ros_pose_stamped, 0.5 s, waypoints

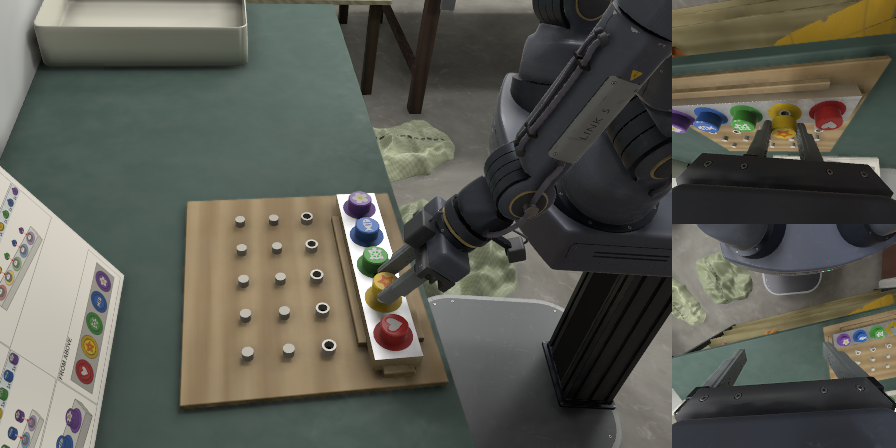R 312 -84 306, 0 0 -100, 0 100 0, 110. L 386 321 64, 56 -2 -83, 4 100 1, 35. Base. Camera 491 890 679, -4 -74 -67, -100 -2 7
right_pose: {position: {x: 0.3121, y: -0.0845, z: 0.3056}, orientation: {x: 0.000, y: -1.000, z: 0.000, w: 0.001}}
right_gripper: {position: 0.1100}
left_pose: {position: {x: 0.3855, y: 0.3212, z: 0.0642}, orientation: {x: 0.019, y: 0.956, z: -0.003, w: 0.292}}
left_gripper: {position: 0.0350}
base: {forward: 0.0000, left: 0.0000, turn_left: 0.000}

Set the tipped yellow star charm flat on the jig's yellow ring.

right_pose: {position: {x: 0.3118, y: -0.0843, z: 0.3057}, orientation: {x: 0.000, y: -1.000, z: 0.001, w: 0.001}}
left_pose: {position: {x: 0.3865, y: 0.3211, z: 0.0560}, orientation: {x: 0.019, y: 0.956, z: -0.003, w: 0.292}}
left_gripper: {position: 0.0265}
base: {forward: -0.0002, left: 0.0000, turn_left: 0.000}
